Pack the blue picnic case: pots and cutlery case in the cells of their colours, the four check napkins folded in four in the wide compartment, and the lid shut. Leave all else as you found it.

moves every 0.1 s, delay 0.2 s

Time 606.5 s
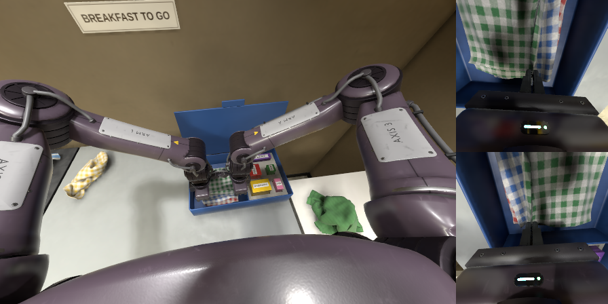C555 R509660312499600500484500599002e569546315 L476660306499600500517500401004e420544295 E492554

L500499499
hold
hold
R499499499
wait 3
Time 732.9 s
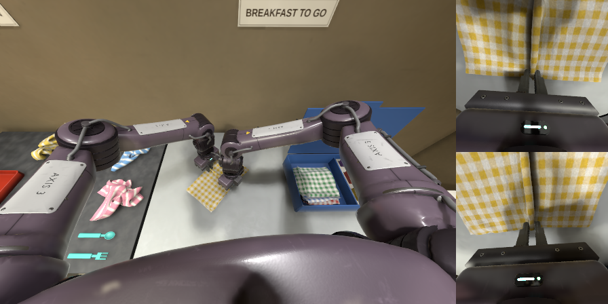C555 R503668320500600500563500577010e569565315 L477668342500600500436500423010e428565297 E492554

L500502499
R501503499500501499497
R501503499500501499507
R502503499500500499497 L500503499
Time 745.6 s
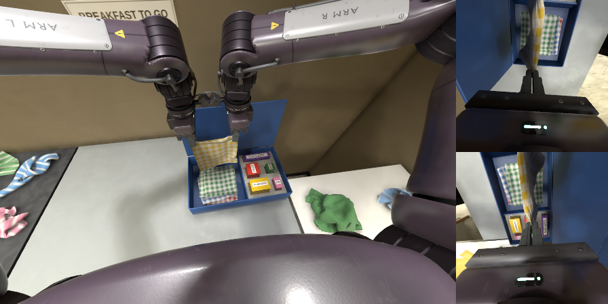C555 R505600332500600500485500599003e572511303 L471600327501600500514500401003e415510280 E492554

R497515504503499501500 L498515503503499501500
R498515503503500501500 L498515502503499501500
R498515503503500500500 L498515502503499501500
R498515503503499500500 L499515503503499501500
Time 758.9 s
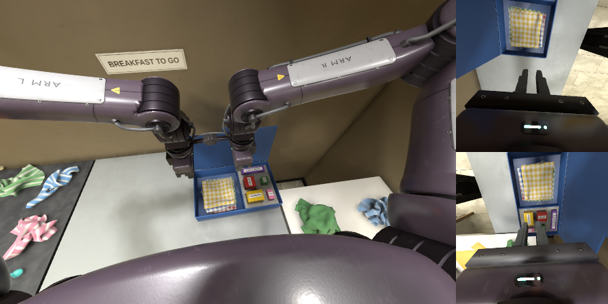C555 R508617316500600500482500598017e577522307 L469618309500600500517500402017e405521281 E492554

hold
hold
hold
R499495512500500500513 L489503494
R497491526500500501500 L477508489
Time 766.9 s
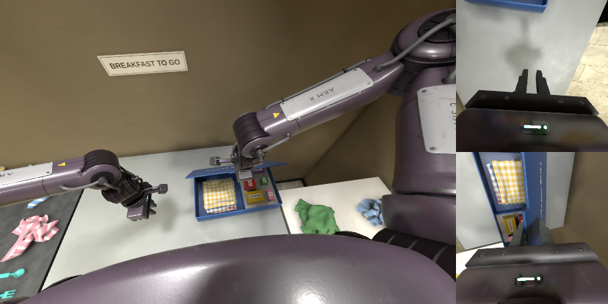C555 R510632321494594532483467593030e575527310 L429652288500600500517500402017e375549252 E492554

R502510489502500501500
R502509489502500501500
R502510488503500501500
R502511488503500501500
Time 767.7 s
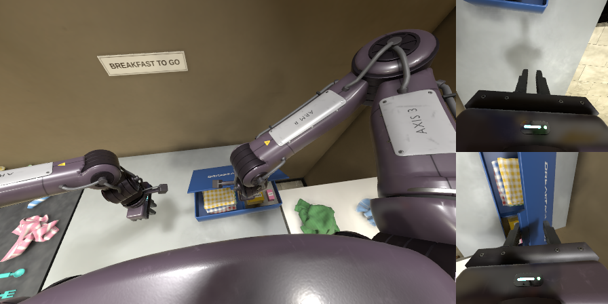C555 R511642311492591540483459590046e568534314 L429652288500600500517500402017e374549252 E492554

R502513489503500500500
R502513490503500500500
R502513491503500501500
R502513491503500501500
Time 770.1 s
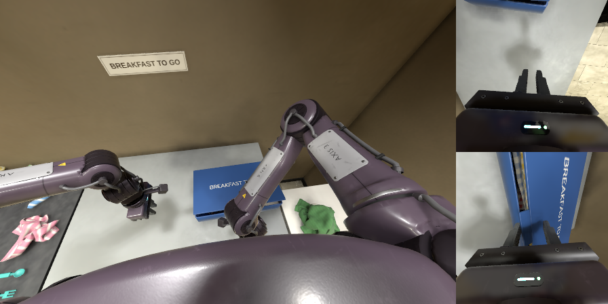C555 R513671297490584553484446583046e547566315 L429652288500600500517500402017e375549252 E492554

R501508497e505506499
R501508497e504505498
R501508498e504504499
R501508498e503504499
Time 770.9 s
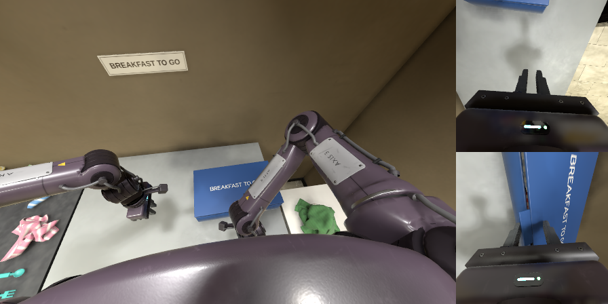C555 R513678296490584554485445582046e552573314 L429652288500600500517500402017e375549252 E492554

hold
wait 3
R501500498
hold
hold
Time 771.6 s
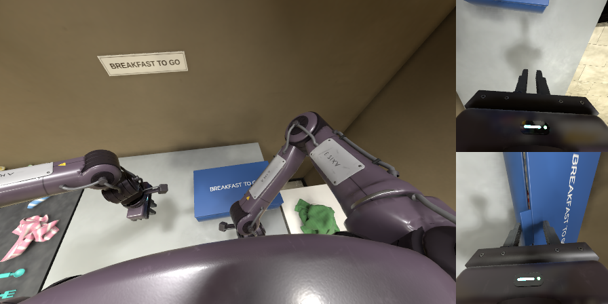C555 R513679296490584554485445582046e552573314 L429652288500600500517500402017e375549252 E492554

hold
R500500498
R500501498e503502499
R501502499e506502499
R501502500e506501499
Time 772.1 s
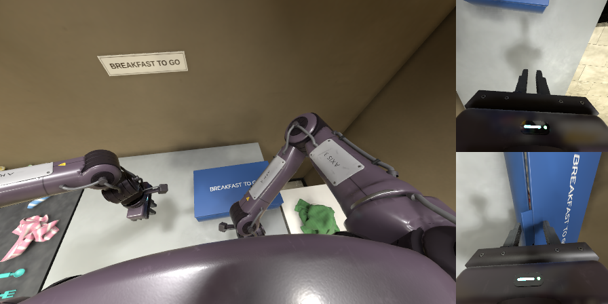C555 R513680296490584554485445582046e552574314 L429652288500600500517500402017e375549252 E492554

R501502499
R501502499
R501502499
R500502499
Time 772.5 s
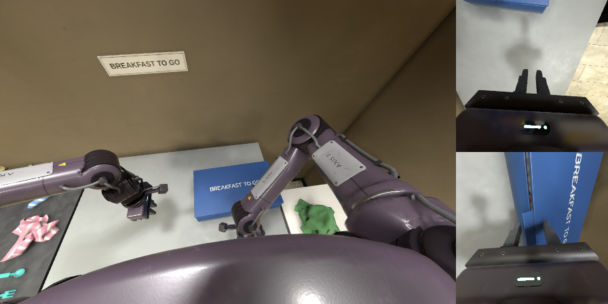C555 R513681296490584554485445582046e554575313 L429652288500600500517500402017e375549252 E492554

R500503499
R500503499
R501503499
R501504499
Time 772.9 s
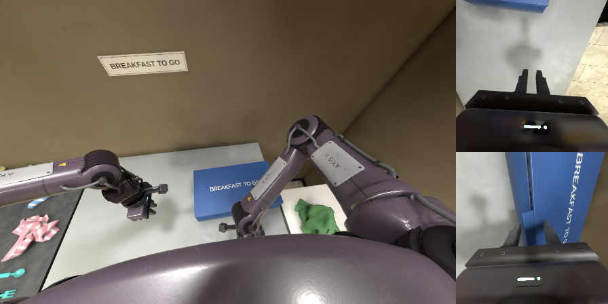C555 R513682296490583554485445582047e554576313 L429652288500600500517500402017e375549252 E492554

R501504499
R501504499
R500504499
R500504499
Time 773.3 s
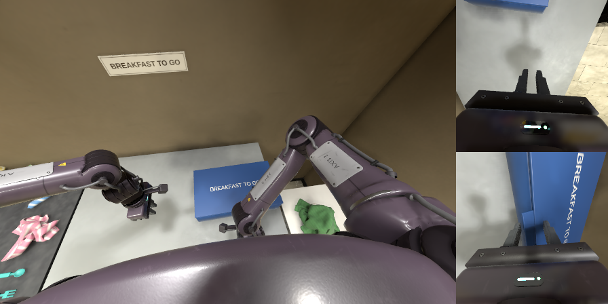C555 R513683296490583554485445582047e553576313 L429652288500600500517500402017e375549252 E492554

R500504499
R500505500
R501506500e503501499
R501507500e505502498
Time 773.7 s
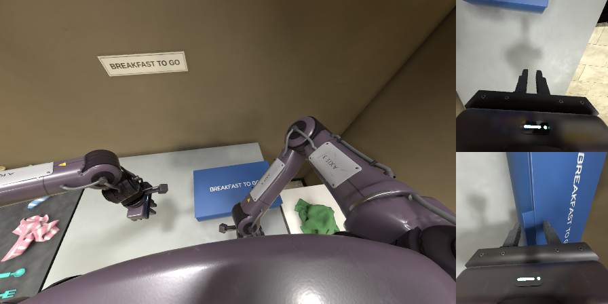C555 R513684296490583555485444582047e552576313 L429652289500600500517501402017e374549253 E492554

R501508500
R500500500499500500500e498497501
R500500500498500499500e498498501
hold
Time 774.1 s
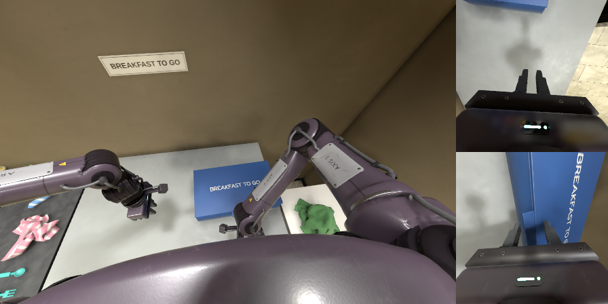C554 R513684297489582556485443581047e555577313 L429652289500600500517501402017e375549253 E492554

L501499498
hold
hold
R501493494498500500534 L501496499500500500540
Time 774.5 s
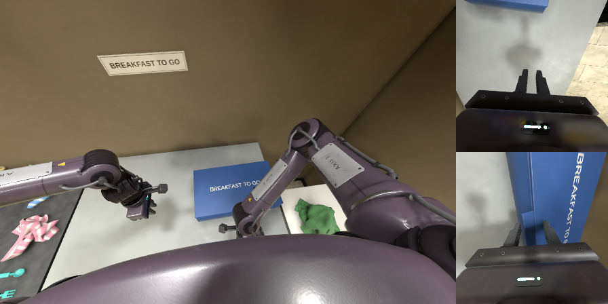C555 R513683296490583555485444581046e555578313 L429652288500600500517501402017e374549252 E492554

R502484488 L501492499500500500540
R503480487 L502491499500500500540
R505481489499500500500 L502492499500500500540
R505484494494500502500e513478507 L501493499500500500540
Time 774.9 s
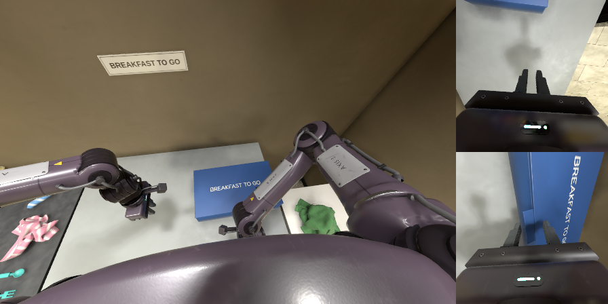C555 R514679293490584553485446583046e560579312 L429650288500600500517500401019e375549251 E492554

R506487498488499504500 L501495499500500500540
R507487500485498505500e504428518 L501496500
R507487501484497505500e524441505 L500496500
R507486501483497505500e542457495 L501496499
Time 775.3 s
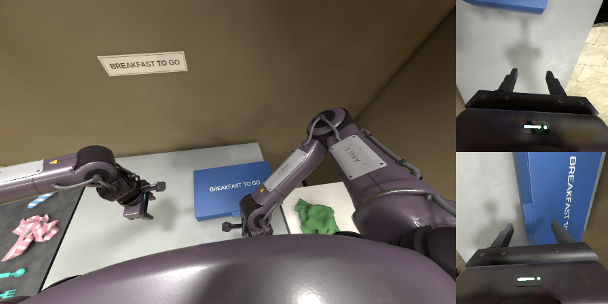C555 R516672291486589543486456589081e565570314 L429648288500600500517500401068e374548251 E492554

R508486501483498506500e550470487 L502496498
R508486500483498506500e552480479 L502495498
R508485501484498506500e547488478 L501495499
R508485501484498506500e540492477 L501496499
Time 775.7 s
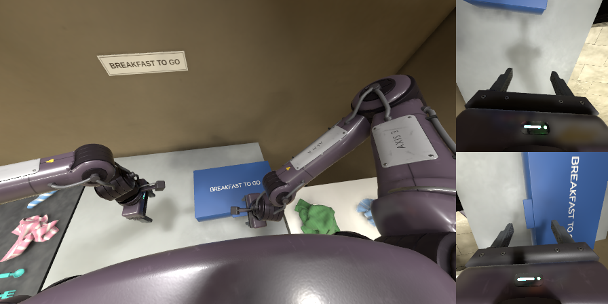C555 R519666292478596518485479597081e581550313 L429646288500600500517500401081e374547250 E492554

R508485502484498505500e535496477 L500497499
R510483503490499501500e526498481 L500497500
R513482503497499497500e515498487 L500497499
R514481503501499494500e512496490 L500496498
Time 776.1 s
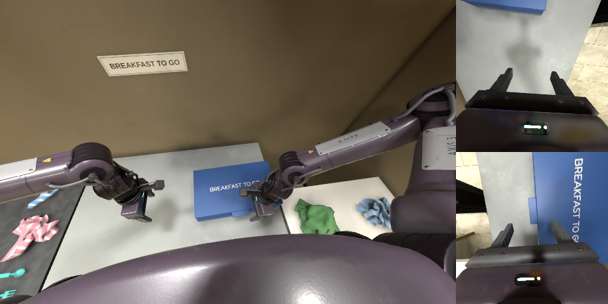C555 R522660293471596495483500599081e600547303 L429645288500600500517500401081e373547249 E492554

R515480504501500494500e511496490 L500496499
R515480503501500494500e509498491 L500496499
R516480503501500494500e508499491 L501496499
R516480504501500494500e507499492 L501496499
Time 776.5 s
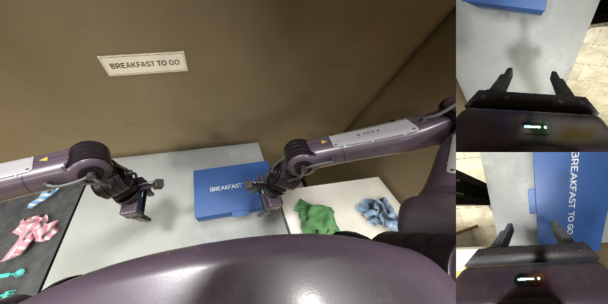C555 R529651295479598494482502598081e607545297 L429643288500600500517500401081e373547249 E492554

R515480504501500494500e507499493 L501496499
R515480504501500494500 L500496499
R514481503501500494500 L500497498
R509488501 L500498498
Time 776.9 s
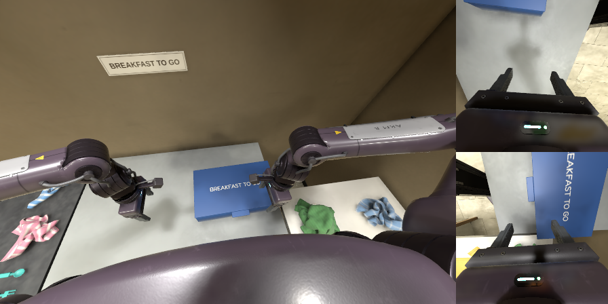C555 R535642297487599496482502598081e611544292 L429642288500600500517500401081e373546249 E492554

R503496500
hold
hold
hold
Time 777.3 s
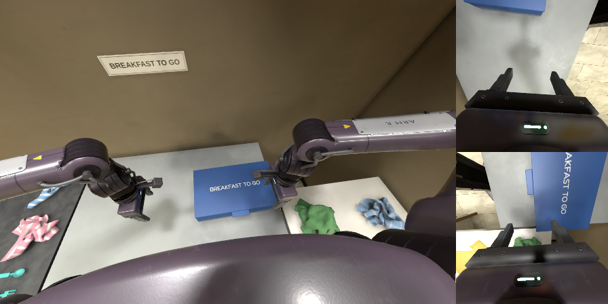C555 R539637298491600497483502598081e613542290 L429641288500600500517500401081e373546248 E492554

hold
hold
hold
hold
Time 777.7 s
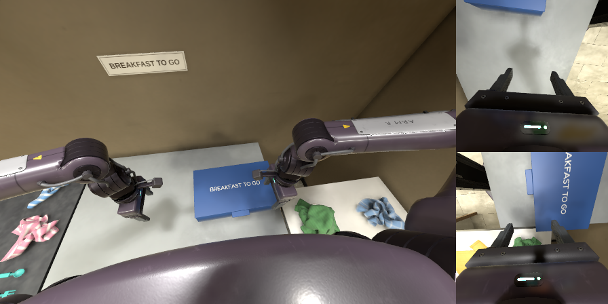C555 R538638298491600497482502598081e612542290 L429641288500600500517500401081e373546248 E492554

hold
hold
hold
hold
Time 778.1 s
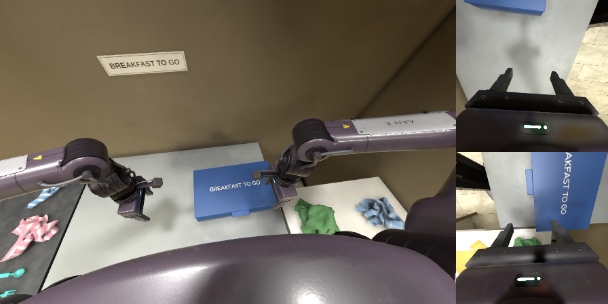C555 R538638298491600497482502598081e612542291 L429641288500600500517500401081e373546248 E492554

done
